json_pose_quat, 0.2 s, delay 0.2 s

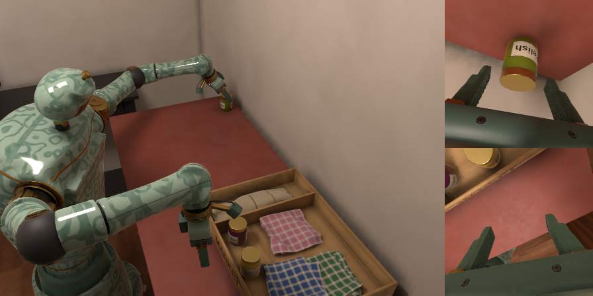R 548 -282 184, 7 -1 -100, 14 -99 2, 74. L 556 671 83, 43 30 -85, -58 81 0, 78. Base. Camera 622 -842 906, -4 80 -60, 100 4 -1
{"right": {"position": [0.548, -0.282, 0.184], "rotation": [0.010, 0.997, 0.069, 0.036], "gripper": 0.074}, "left": {"position": [0.556, 0.671, 0.083], "rotation": [0.258, -0.295, 0.916, 0.081], "gripper": 0.078}, "base": [0.000, 0.000, 0.000]}

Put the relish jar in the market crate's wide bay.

{"left": {"position": [0.568, 0.679, 0.058], "rotation": [0.258, -0.294, 0.917, 0.081]}}
